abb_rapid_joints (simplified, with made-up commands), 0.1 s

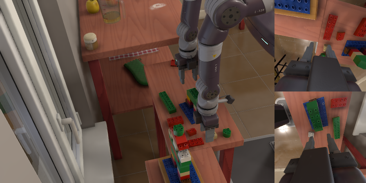R joints -22 41 33 95 2 11 -77, 391 -55 897, 0 1 -100, 99 12 0, 45. L joints 2 55 26 98 3 1 -3, 392 198 836, -1 0 -100, 3 -100 0, 45. Torso joints 826. Base. Camera 656 958 1759, -3 -75 -65, -98 15 -12
T_ROB_R: MoveAbsJ [-21.8,40.8,33.2,94.5,2.2,11.2,-77.0], v10, fine, tool0;
T_ROB_R: g_MoveTo 45.2;
T_ROB_L: MoveAbsJ [1.6,55.0,26.2,97.7,3.1,1.5,-2.8], v10, fine, tool0;
T_ROB_L: g_MoveTo 45.2;
Set_torso [825.7];
Set_base [0.0,0.0,0.0];

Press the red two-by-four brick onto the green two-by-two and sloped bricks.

T_ROB_R: MoveAbsJ [-13.0,40.2,34.3,96.2,0.5,9.2,-82.2], v400, fine, tool0;
T_ROB_L: MoveAbsJ [-6.3,58.1,22.9,92.6,0.2,6.4,7.9], v400, fine, tool0;
Set_base [0.0,0.1,0.0];
